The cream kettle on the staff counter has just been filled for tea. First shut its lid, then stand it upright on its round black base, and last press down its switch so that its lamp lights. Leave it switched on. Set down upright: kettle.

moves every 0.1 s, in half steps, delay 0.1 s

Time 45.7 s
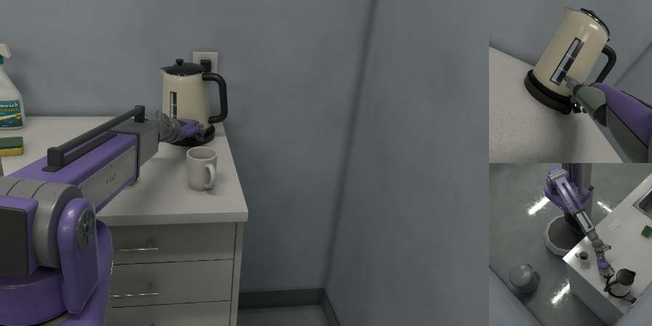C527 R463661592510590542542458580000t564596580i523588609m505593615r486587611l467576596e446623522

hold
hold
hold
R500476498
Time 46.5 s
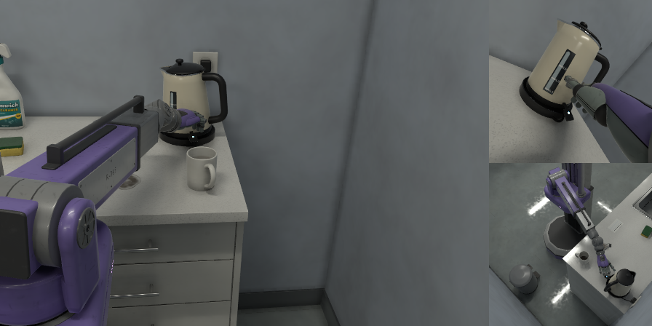C527 R463652591509590542542459581000t564596580i523588609m504592616r486587611l467576596e446617521

R507422454
R509426444
R509428442
R507438448
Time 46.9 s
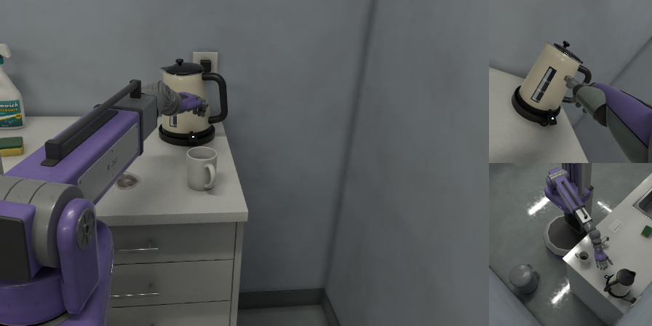C527 R464637581509590542542459580000t564596580i523588609m505592616r486587611l467576596e447604513

R505452458
R504474476
hold
R502498498
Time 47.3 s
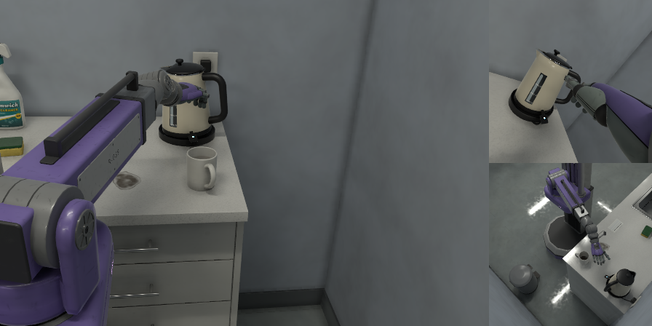C527 R465629575509590542542459580000t564596580i523588609m505592616r486587611l467576596e448596505

hold
hold
hold
hold
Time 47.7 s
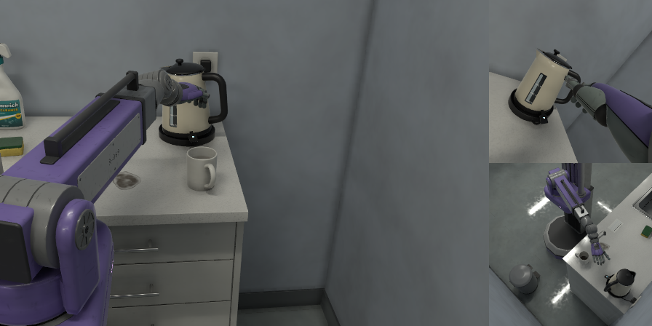C527 R465629575509590542543459581000t564596580i523588609m505592616r486587611l467576596e448596505

hold
hold
hold
hold
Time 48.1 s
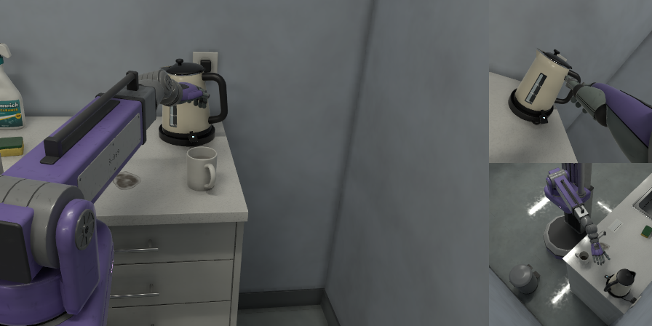C527 R465629575509590542543459581000t564596580i523588609m505592616r486587611l467576596e448596505

done
